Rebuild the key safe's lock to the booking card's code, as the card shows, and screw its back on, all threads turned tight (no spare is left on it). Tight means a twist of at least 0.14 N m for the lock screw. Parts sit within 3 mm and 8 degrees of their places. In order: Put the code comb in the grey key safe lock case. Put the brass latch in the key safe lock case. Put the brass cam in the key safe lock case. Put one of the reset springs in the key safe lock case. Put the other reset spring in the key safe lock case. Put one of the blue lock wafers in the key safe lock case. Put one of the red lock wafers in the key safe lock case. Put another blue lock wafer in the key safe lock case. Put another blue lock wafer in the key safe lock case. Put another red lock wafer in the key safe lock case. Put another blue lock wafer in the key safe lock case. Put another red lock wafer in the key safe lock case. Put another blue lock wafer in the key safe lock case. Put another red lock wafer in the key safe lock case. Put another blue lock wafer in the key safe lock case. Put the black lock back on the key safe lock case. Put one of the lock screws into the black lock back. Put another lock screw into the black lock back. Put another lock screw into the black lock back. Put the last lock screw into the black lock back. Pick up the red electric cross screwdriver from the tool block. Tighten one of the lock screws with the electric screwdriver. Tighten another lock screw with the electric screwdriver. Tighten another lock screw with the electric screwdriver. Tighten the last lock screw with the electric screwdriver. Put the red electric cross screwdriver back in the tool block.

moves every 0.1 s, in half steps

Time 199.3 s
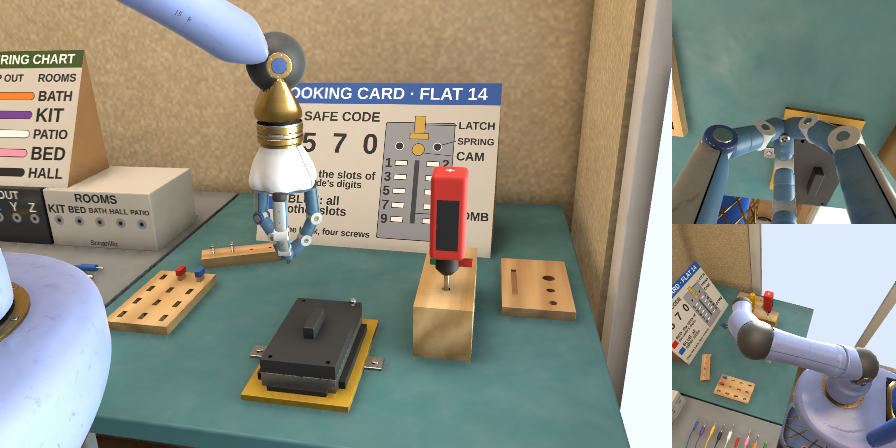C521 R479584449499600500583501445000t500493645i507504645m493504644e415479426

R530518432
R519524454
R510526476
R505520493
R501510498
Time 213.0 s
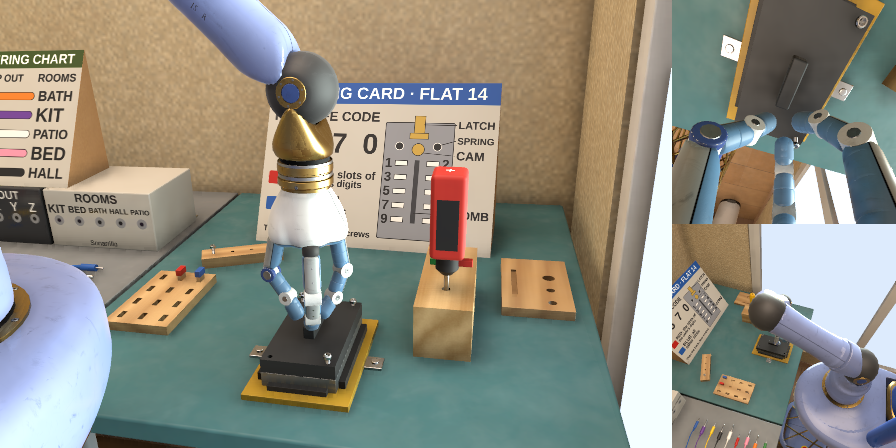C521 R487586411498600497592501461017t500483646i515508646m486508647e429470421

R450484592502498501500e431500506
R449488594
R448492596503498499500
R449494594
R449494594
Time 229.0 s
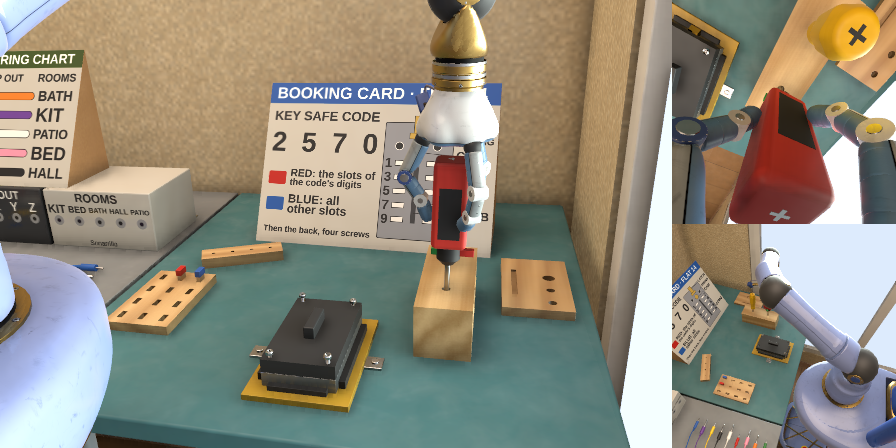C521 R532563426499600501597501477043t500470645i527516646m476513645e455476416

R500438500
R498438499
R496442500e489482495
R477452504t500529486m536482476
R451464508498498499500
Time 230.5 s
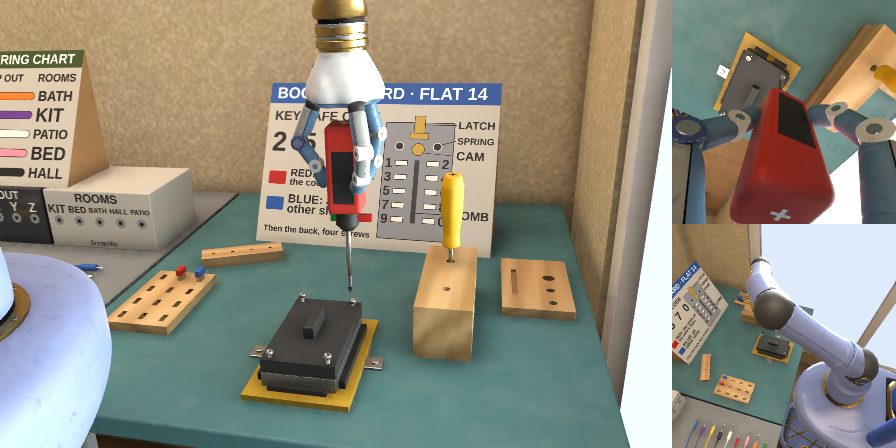C521 R501554431502600498598498479043t500470645i527516646m476514645e425463416

hold
hold
R503502499502500501500
R504506500504502500500
R503506499
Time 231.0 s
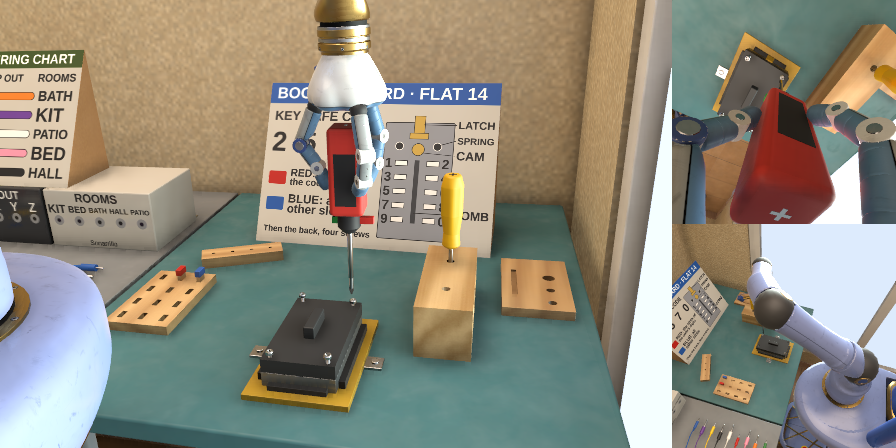C521 R501555431501600499598499479043t500470645i527515646m477514645e426463416

R500506500
R500508500
R501508498
R501504498
Ri461479474m535483477
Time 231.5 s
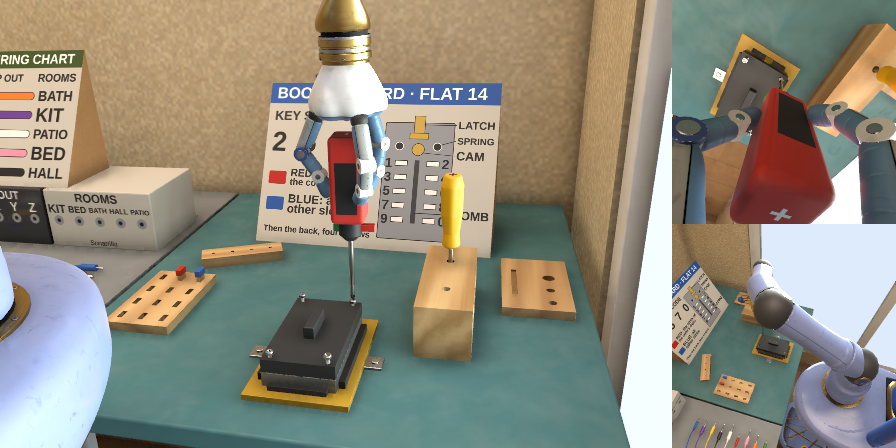C521 R501557431501600500598499478043t500470645i527515646m477514645e426463417

hold
hold
R500500500
R500506500
R500510500
R500514500
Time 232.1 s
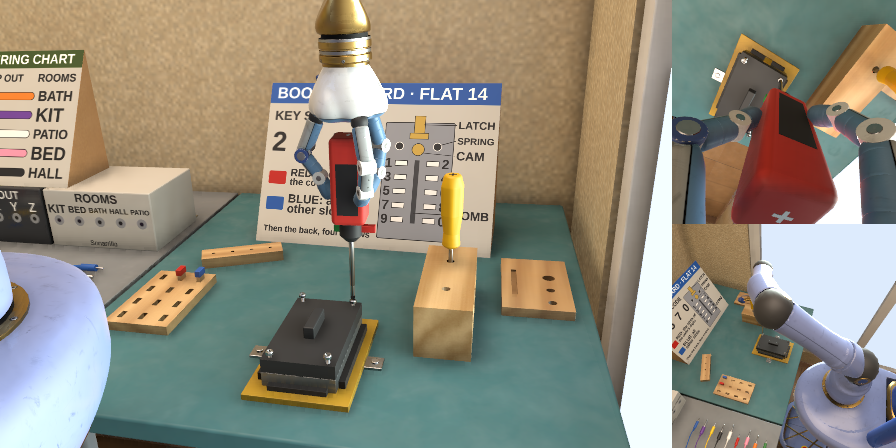C521 R501558431502600501598498478043t500471645i527516646m477515645e427464417

hold
Rt500527488
hold
hold
hold
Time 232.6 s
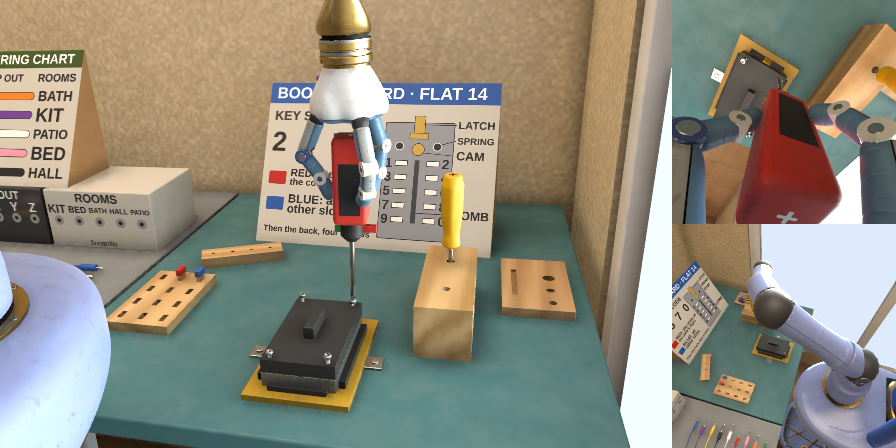C521 R502558431502600501598498478043t500472645i528516646m479516645e427464417

R497512501i459480474m532480478
hold
hold
R498514499
hold
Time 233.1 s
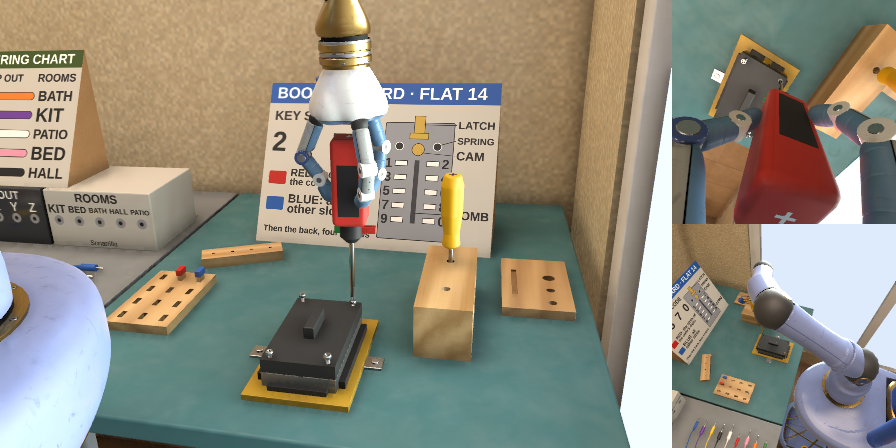C521 R501558431502600501598498478043t500471645i528516646m478516645e427464417

Rt500528486i462477475m532479478
hold
hold
hold
R499512502
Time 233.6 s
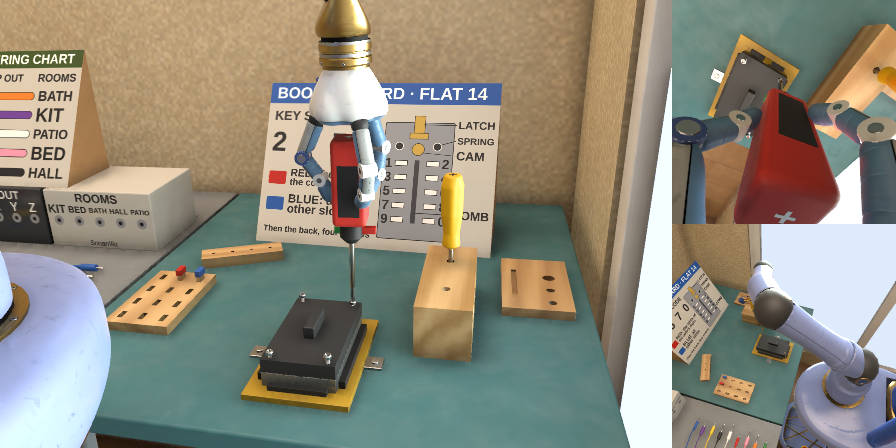C521 R501558431502600501598498478042t500471645i528515646m478515645e427464417

Ri460479475
hold
R498514499
hold
hold
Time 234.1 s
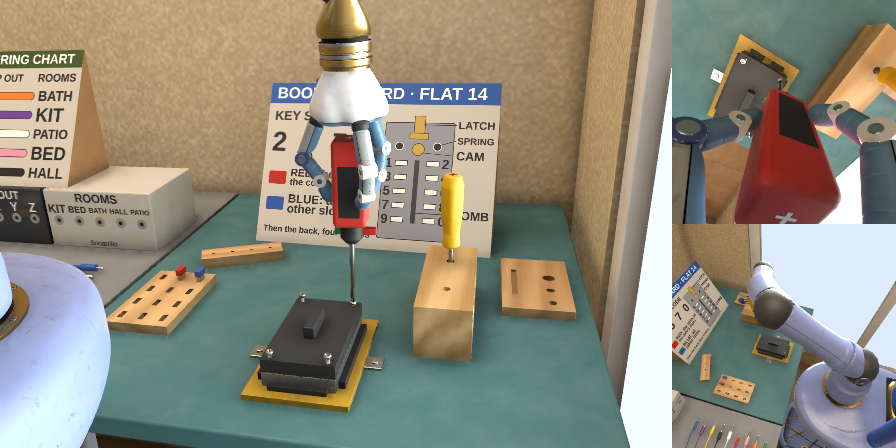C521 R502559431502600501598498478042t500472644i528516646m478515645e427464417

hold
R497510501
R497508501
R497506501
hold
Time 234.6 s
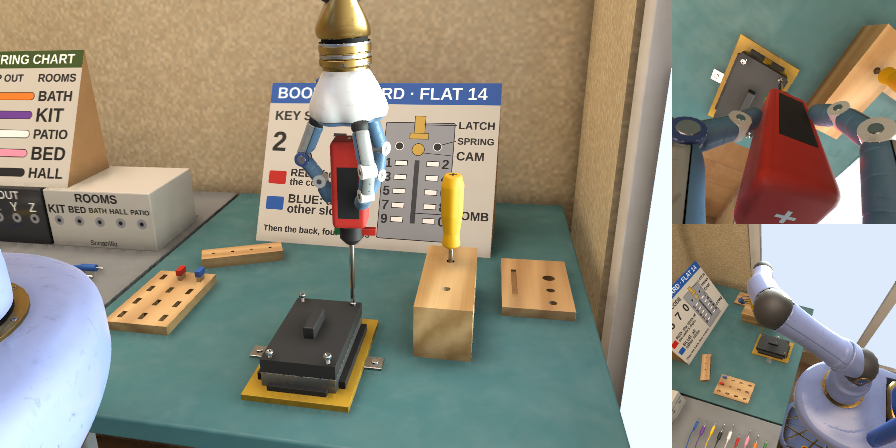C521 R501559431502600501598498478042t500472645i528516646m478515645e427464417

R500504500500502500500
hold
hold
hold
hold
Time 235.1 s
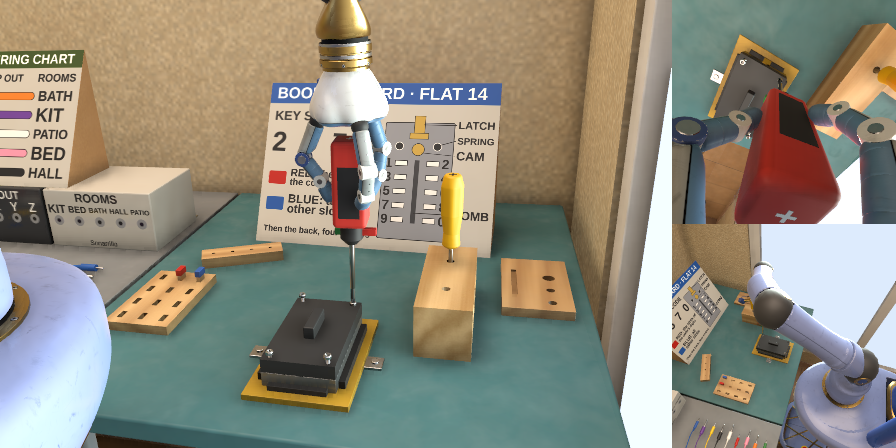C521 R502559431502600501597498477042t500471645i528516646m478515645e427464417

hold
hold
R497504501497502501500
hold
hold
